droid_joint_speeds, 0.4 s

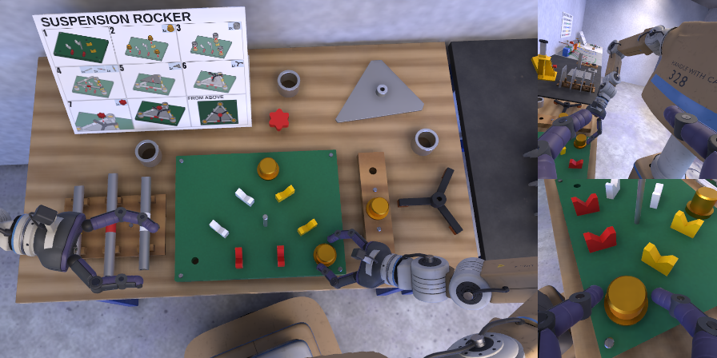R joints 23 71 -91 123 15 -16 131, 278 -226 56, 52 55 -65, 73 -68 0, 48, tips 0 -32 146, 0 32 146. L joints 96 38 -123 84 38 72 -150, 346 83 394, -49 -87 -7, -83 45 33, 72, tips 0 45 146, 0 -44 147. Torso joints 634. Base. Camera 175 -52 1159, 26 -10 -96, -36 -93 0

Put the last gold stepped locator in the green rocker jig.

[0.02, 0.26, 0.06, 0.32, 0.00, -0.11, 0.07, 0.54, 0.000, -0.012, 0.000, 0.000, 0.011, 0.000, 0.00, 0.00, 0.00, 0.00, 0.00, 0.00, 0.00, 0.42, 0.000, 0.000, 0.000, 0.000, 0.000, 0.000, 0.000, 0.000, 0.000, 0.000]
